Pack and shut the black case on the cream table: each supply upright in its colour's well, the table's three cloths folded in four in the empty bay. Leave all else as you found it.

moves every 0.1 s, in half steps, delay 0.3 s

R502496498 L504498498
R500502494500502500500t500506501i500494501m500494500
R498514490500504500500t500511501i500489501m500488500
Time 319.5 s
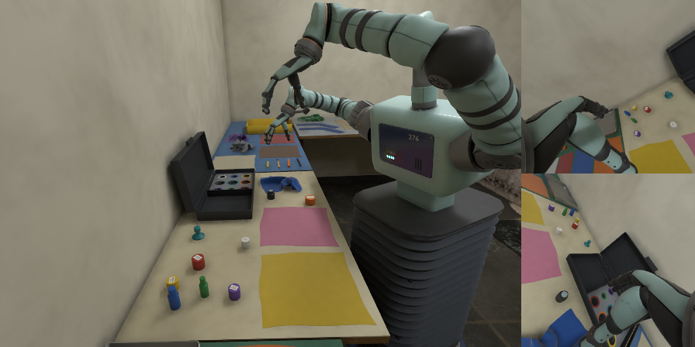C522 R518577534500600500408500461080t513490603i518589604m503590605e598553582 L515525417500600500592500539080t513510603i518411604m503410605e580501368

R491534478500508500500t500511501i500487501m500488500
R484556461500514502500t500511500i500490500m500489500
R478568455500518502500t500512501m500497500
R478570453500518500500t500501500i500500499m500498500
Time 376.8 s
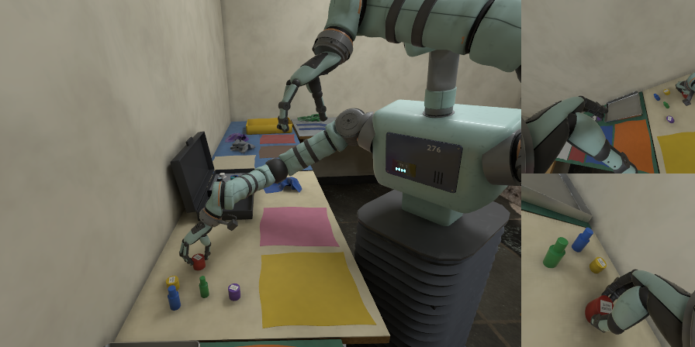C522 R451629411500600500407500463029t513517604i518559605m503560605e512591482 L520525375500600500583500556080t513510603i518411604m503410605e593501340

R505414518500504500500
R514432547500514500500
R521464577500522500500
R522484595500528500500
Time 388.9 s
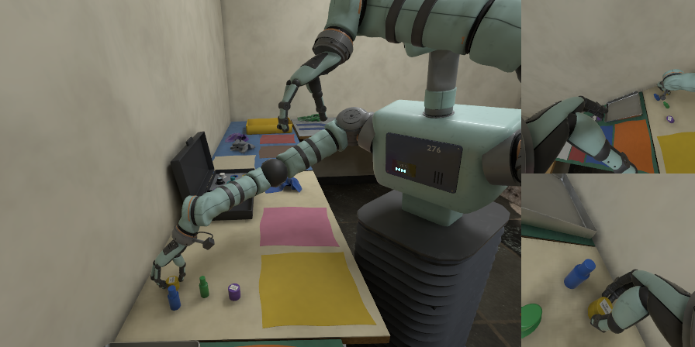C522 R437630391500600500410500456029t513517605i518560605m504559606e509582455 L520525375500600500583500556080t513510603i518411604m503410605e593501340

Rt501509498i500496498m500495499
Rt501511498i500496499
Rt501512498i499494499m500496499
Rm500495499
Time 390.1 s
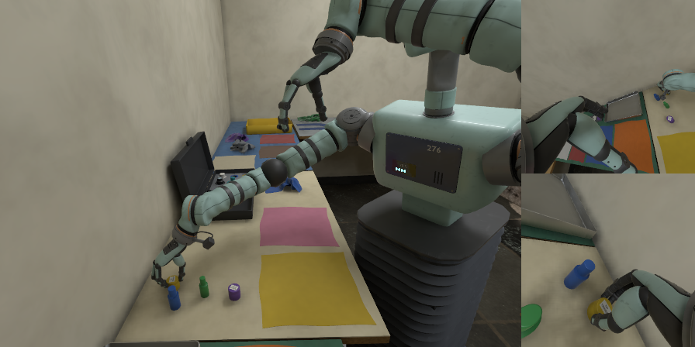C522 R437629391500600500410500456025t513518605i517555605m503557606e509581456 L520525375500600500583500556080t513510603i518411604m503410605e593501340

R521466581500516500500t500513497i500493498m500494498e495508580
R524484597500520500500t500515497i500492498
R524494601500520498500
R524498601500520498500
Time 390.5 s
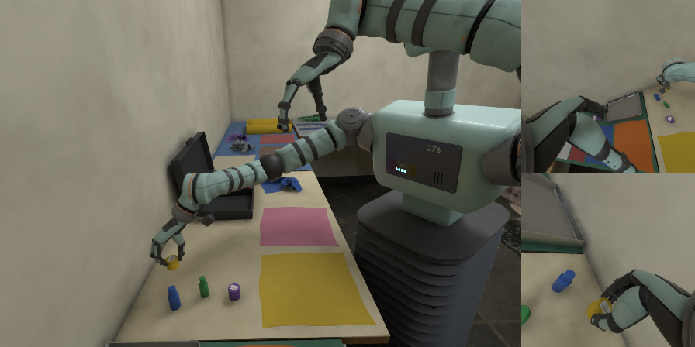C522 R439615397499600500409500458025t513518605i517555605m503557606e507580464 L520525375500600500583500556080t513510603i518411604m503410605e593501340

R524498599500520498500t500515496m501493497
R524498599502520498500
R524498601502520498500
R524498601500520500500
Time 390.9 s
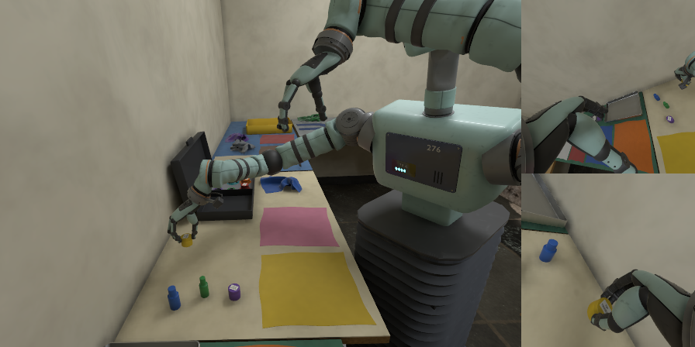C522 R443613418499600500404499472024t513519605i518555605m503557606e509583485 L520525375500600500583500556080t513510603i518411604m503410605e593501340

R526498601500520500500
R524496601502522498500
R524496601500522498500
R524498601500520500500
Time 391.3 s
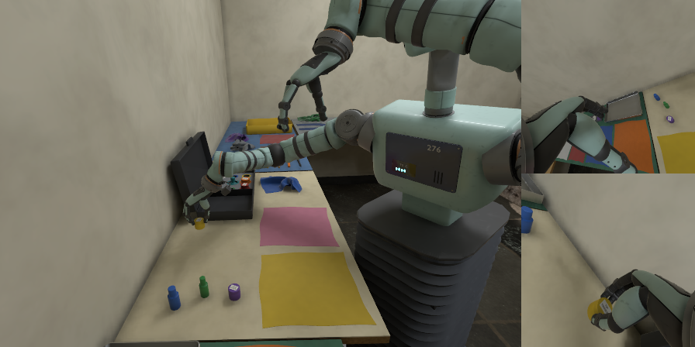C522 R448613440499600500401499487024t513519605i518555605m503557605e514582504 L520525375500600500583500556080t513510603i518411604m503410605e593501340

R524498601502520500500
R524498601502522498500
R524498599500520498500
R524496599500520500500
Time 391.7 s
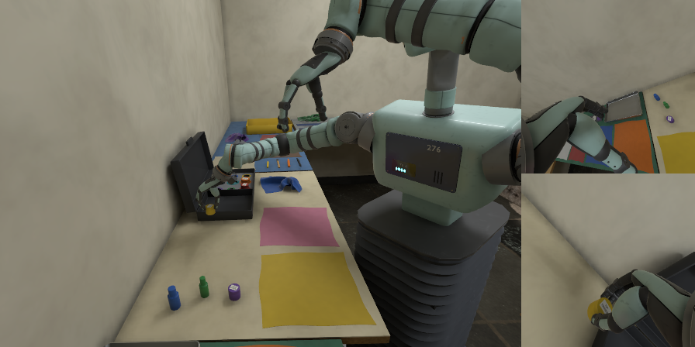C522 R453613462499600499400499502024t513519605i518555605m503557605e523577521 L520525375500600500583500556080t513510603i518411604m503410605e593501340

R524496601502522500500
R524496601502522500500e551490538
R524498599500520500500e555504534
R526498601500520498500
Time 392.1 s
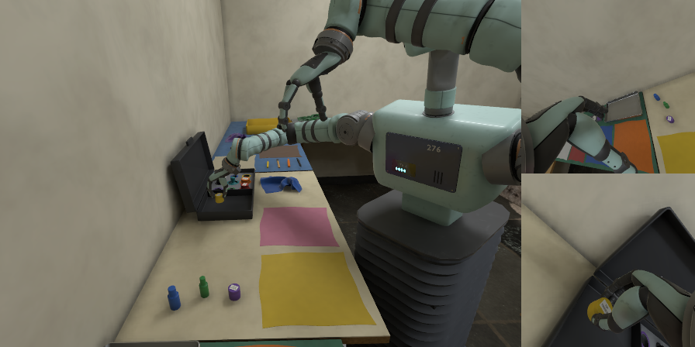C522 R457613481500600499401500515024t513519605i518555605m503557605e533569534 L520525375500600500583500556080t513510603i518411604m503410605e593501340

R526498601502520498500
R524498601502522500500
R524498601502522500500
R524498601502520500500
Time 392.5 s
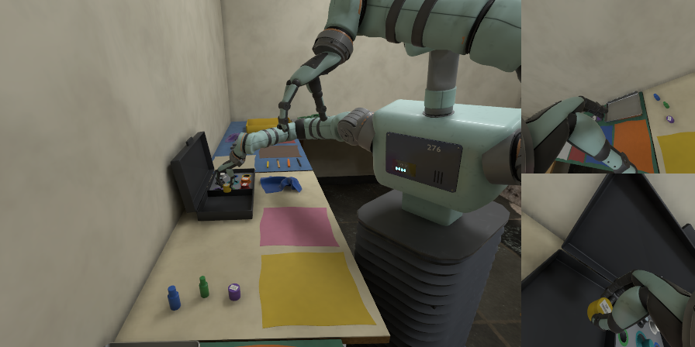C522 R462613506500600499405500532024t513519605i518555605m503557605e546567543 L520525375500600500583500556080t513510603i518411604m503410605e593501340

R524498601502520500500
R524496599502520500500
R524498599502520500500
R526498597500522500500
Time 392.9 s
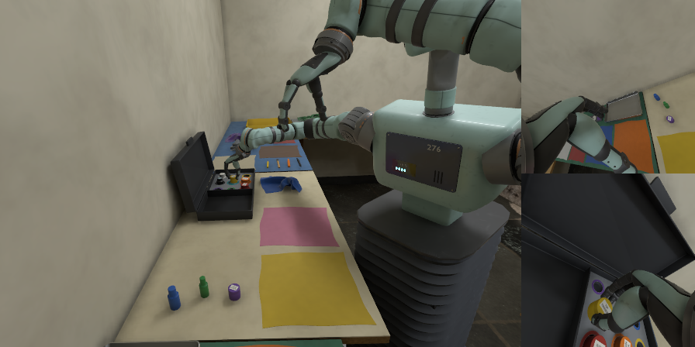C522 R467613528500600499411500546024t513519605i518555605m503557605e557569547 L520525375500600500583500556080t513510603i518411604m503410605e593501340

R524498597500522500500
R524500599502520500500
R524504593502518500500
R517526569502514500500
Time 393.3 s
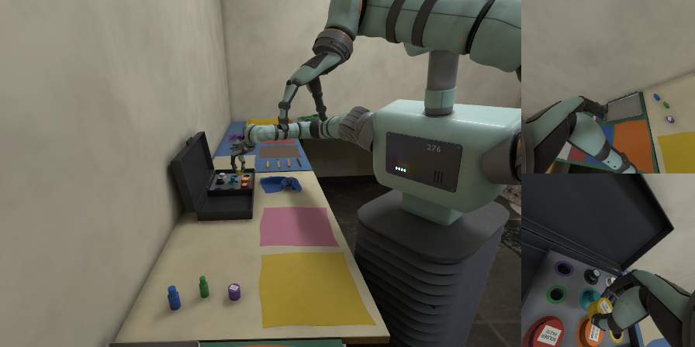C522 R472613550500600499420501560024t513519605i518555605m503557605e565570549 L520525375500600500583500556080t513510603i518411604m503410605e593501340

R510548540502508500500
R505544518
R504528504
hold
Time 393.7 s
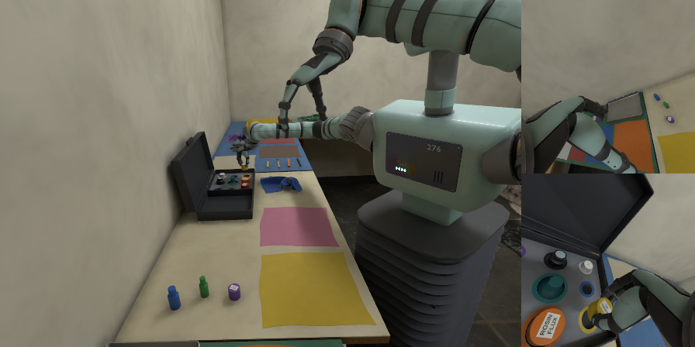C522 R476616570500600499428501570024t513519605i518555605m503557605e568571550 L520524375500600500583500556080t513510603i518411604m503410605e593501340

hold
R502496498
hold
hold
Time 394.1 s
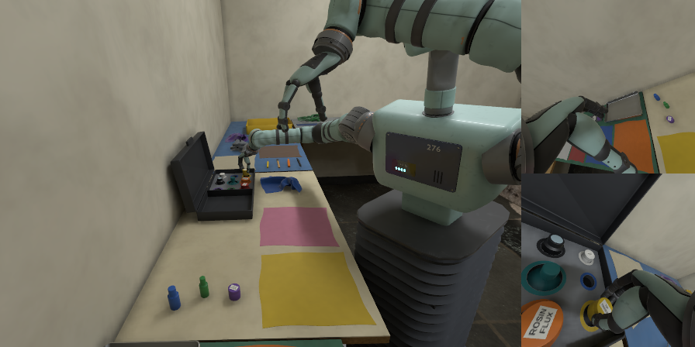C522 R477624572500600500429500571024t513519605i518555605m503557605e568575549 L520525375500600500583500556080t513510603i518411604m503410605e593501340

hold
hold
hold
R502496498
hold
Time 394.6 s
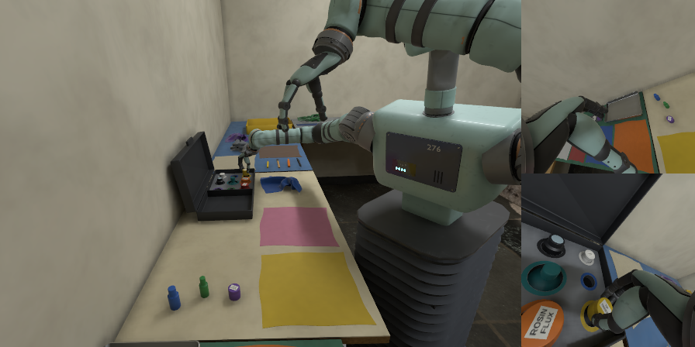C522 R477624572500600500429500571024t513519605i518555605m503557605e568575549 L520525375500600500583500556080t513510603i518411604m503410605e593501340

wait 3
R506500500
R506502500
R506502500
R504504500
R502506500
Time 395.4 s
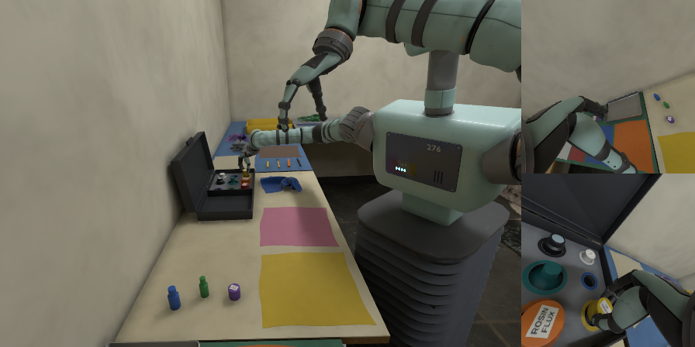C522 R477625572500600500429500571024t513519605i518555605m503557605e568575549 L520525375500600500583500556080t513510603i518411604m503410605e593501340

R502506498
R502506498
R502506500
R504504500
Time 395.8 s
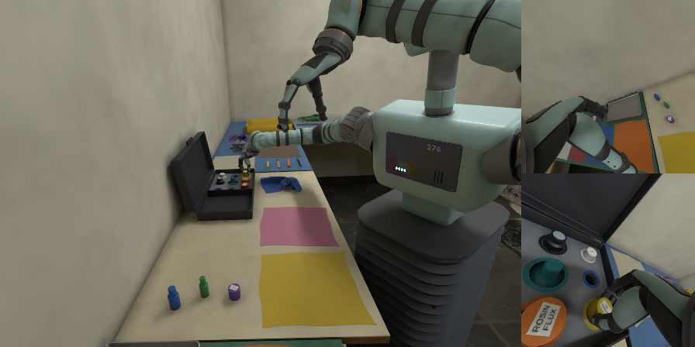C522 R477626572500600500429500571024t513519605i518555605m503557605e568576548 L520525375500600500583500556080t513510603i518411604m503410605e593501340

R504502500
R502500500
hold
hold
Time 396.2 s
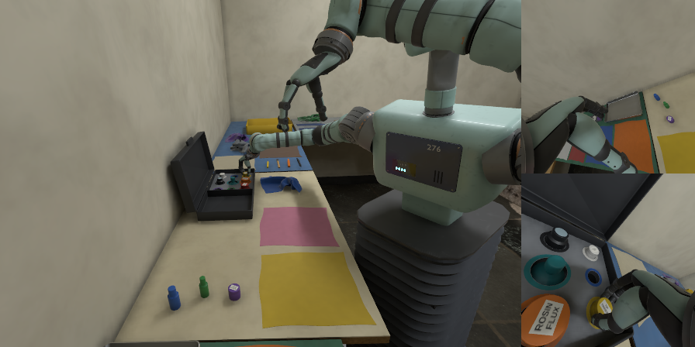C522 R477628572500600500429500571024t513519605i518555605m503557605e568577548 L520525375500600500583500556080t513510603i518411604m503410605e593501340

Rt500509498i500495499m500495498
Rt500502500i500499500m500499500
Rt500499500i500501500m500501500
Rt500499500i500502500m500502500
Rt500498500i500502500m500502500
Rt500498500i500503500m500503500
Rt500495500i500507500m500506500
Rt500498500
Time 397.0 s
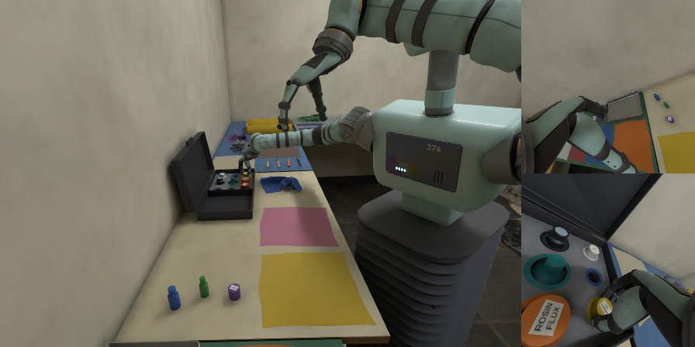C522 R477629572500600500429500571028t513517605i518557606m503558605e568577548 L520525375500600500583500556080t513510603i518411604m503410605e593501340

hold
Rt500501500
hold
hold
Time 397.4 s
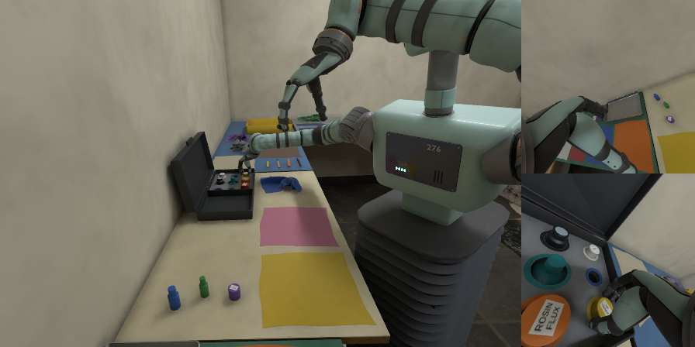C522 R477629572500600500429500571037t513513605i518563606m503563605e568577548 L520525375500600500583500556080t513510603i518411604m503410605e593501340

R504482498t500497500i500504500m500504500
R504462496t500496500
R504436490500498500500
R503418476500494500500
R504438444500488500500
R504472412500482500500
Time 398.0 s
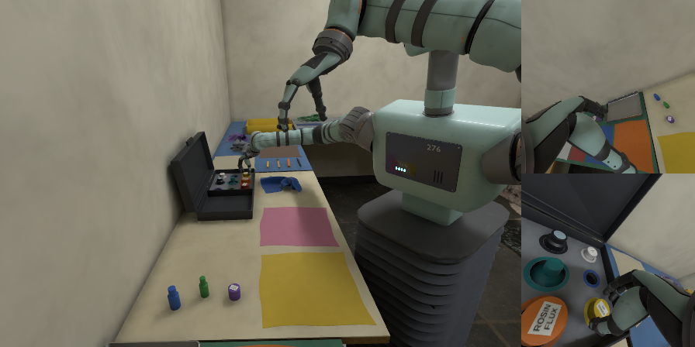C522 R477625572500600500429500571042t513512605i518567606m503567605e568576548 L520525375500600500583500556080t513510603i518411604m503410605e593501340

R502490400498478500500
R502496398498478500500
R504498398498478500500
R504498398498476500500
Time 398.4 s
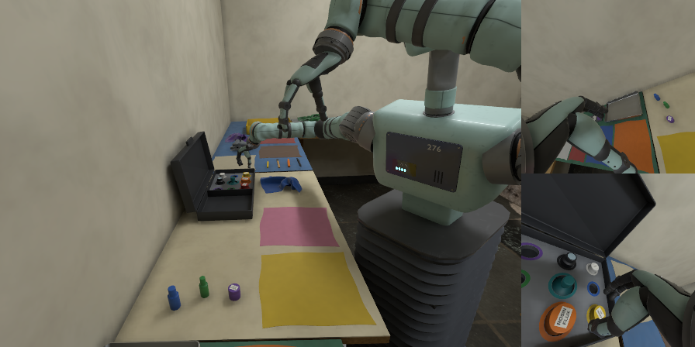C522 R477614563500600500425500566045t513510605i518568606m503568605e570570550 L520525375500600500583500556080t513510603i518411604m503410605e593501340

R504498396500476500500
R502496396500476500500
R502496398498476500500
R502498396498476500500
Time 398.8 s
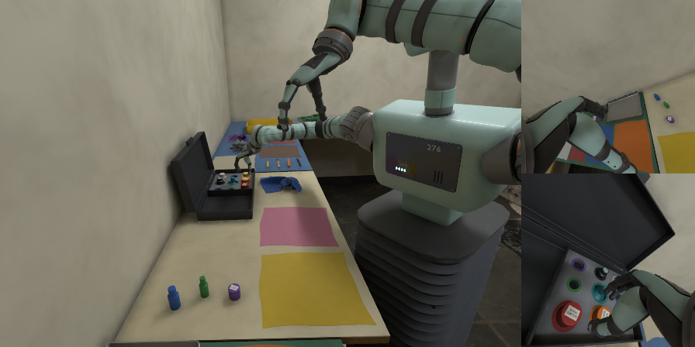C522 R478614538500600500414500550045t513510605i518568606m503568605e569570550 L520525375500600500583500556080t513510603i518411604m503410605e593501340

R504498396498478500500
R504496398498478500500
R504496398498476500500
R502496398498476500500
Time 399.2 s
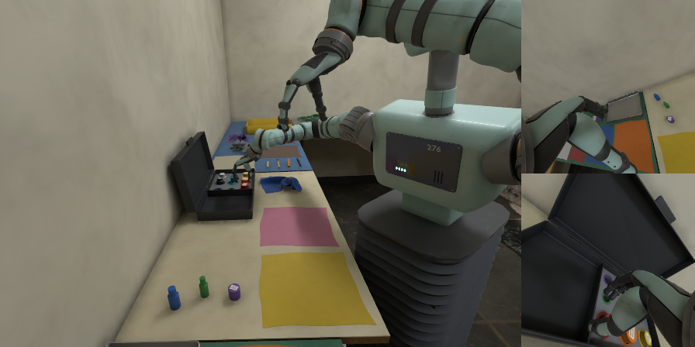C522 R478614515500600501406500534045t513510605i518568606m503568605e563569549 L520525375500600500583500556080t513510603i518411604m503410605e593501340

R502496398498476500500
R502496398498478500500
R504496398498478500500
R504494398498476500500
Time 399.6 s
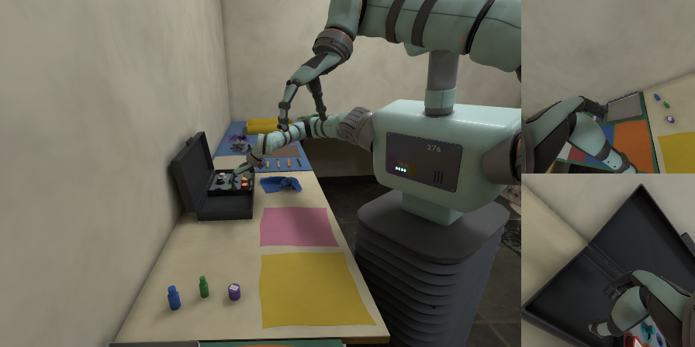C522 R478614493500600501402500517045t513510605i518568606m503568605e551567545 L520525375500600500583500556080t513510603i518411604m503410605e593501340

R502494396498476500500e434518447
R502496396498476500500e440540444
R502496398498476500500e446550438
R502494398498476500500
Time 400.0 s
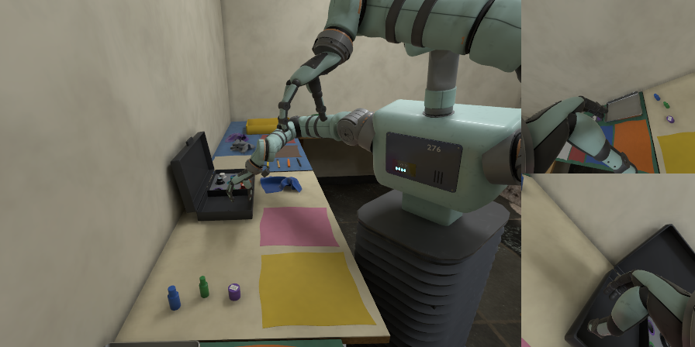C522 R479614471500600501400500500045t513510605i518568606m503568605e536564538 L520525375500600500583500556080t513510603i518411604m503410605e593501340

R504494396498476500500
R504496394498478500500
R504496396498478500500
R504496398498476500500
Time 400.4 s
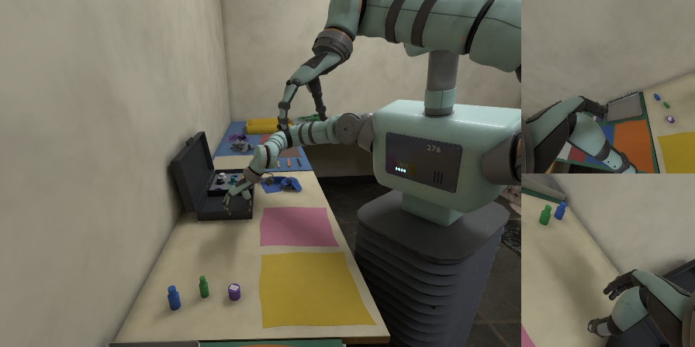C522 R478613449500600501401500483045t513510605i518568606m503568605e524573524 L520525375500600500583500556080t513510603i518411604m503410605e593501340

R504496398498476500500
R504496398500478502500
R504496398500478502500
R504496398498476500500
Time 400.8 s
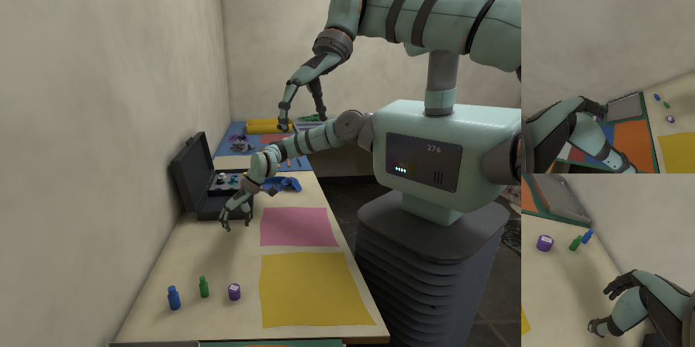C522 R479613426501600500406501466045t513510605i518568606m503568605e515582507 L520525375500600500583500556080t513510603i518411604m503410605e593501340

R502496398498476500500
R502500400498478502500
R504514408498480502500
R503532422498482500500
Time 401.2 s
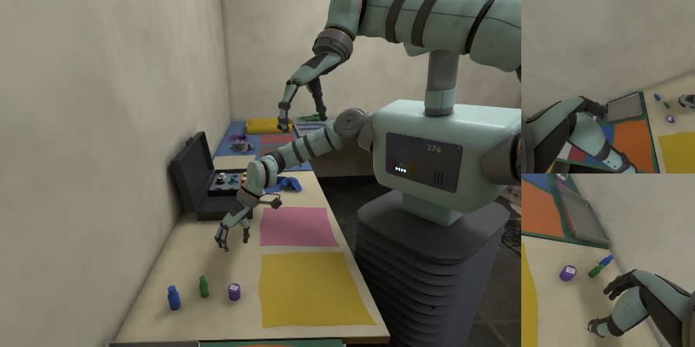C522 R479613404500600501413501450045t513510605i518568606m503568605e511586487 L520525375500600500583500556080t513510603i518411604m503410605e593501340

R504552454498490500500
R503564484498496502500
R502552498
R502530502
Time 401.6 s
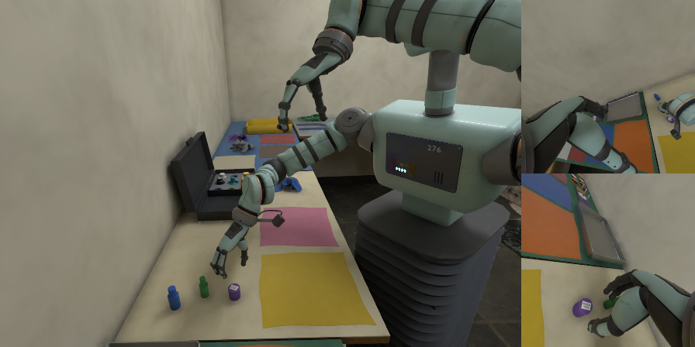C522 R479617384501600501422501438045t513510605i518568606m503568605e510588470 L520525375500600500583500556080t513510603i518411604m503410605e593501340

R502514502
hold
hold
hold
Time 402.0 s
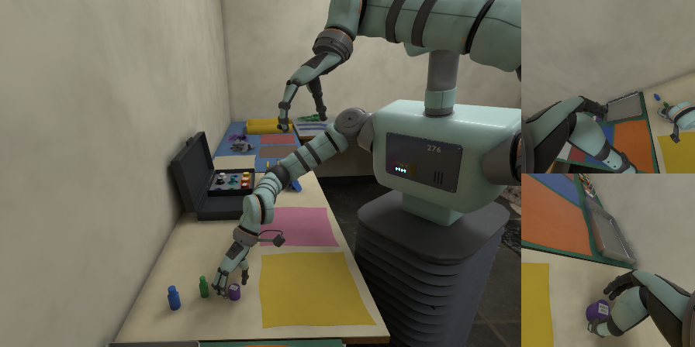C522 R479628382500600500423500436045t513510605i518568606m503568605e513592469 L520525375500600500583500556080t513510603i518411604m503410605e593501340

Rt500504500i500497500m500497500
Rt500506500i500495500m500495500
Ri500495500
Rt500505500i500494500m500495500
Rt500505500i500494500m500495500
